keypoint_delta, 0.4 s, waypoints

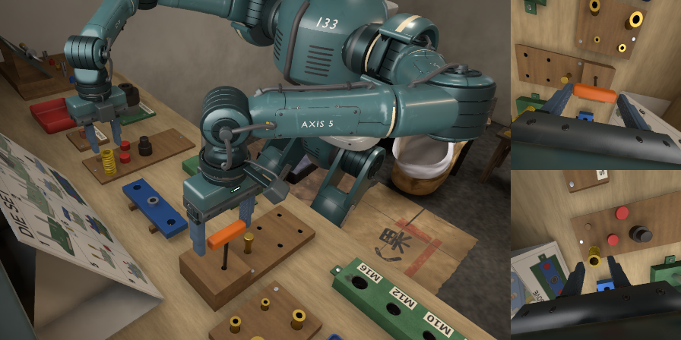R -305 484 698, 1 100 0, 73 -1 69, 42. L -20 436 400, 0 100 0, -73 0 -68, 82. Base. Camera 573, 4 61 79, 100 -7 0

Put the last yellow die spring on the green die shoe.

R498524498500500498500501497 L503460508494499507506499492 B500500500
